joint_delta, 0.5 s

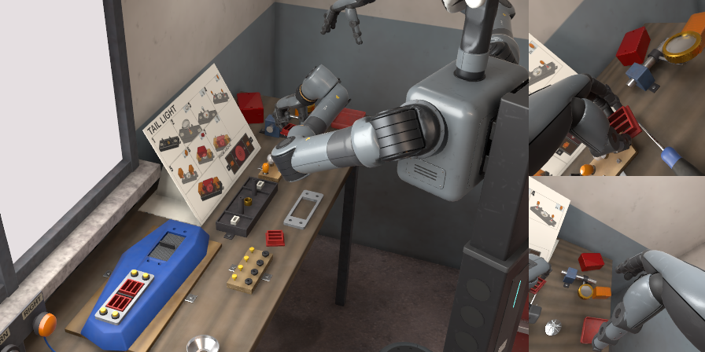R joints 59 80 -30 104 -104 84 -144, 561 -231 360, 0 0 -100, 100 0 0, 96, tips 17 -13 122, 29 106 123, 6 107 125, -18 107 121. L joints 55 19 -65 89 21 -84 78, 605 -69 103, 0 -1 -100, -100 -6 0, 38, tips 17 -19 123, 26 -73 124, 6 -74 124, -14 -43 56. Torso joints 703. Base. Camera -567 1363 1181, 55 -62 -56, -74 -67 1

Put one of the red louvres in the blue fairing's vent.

Rt500500500 L412665581756514388492485t501486497i499507499m500508498r500500500
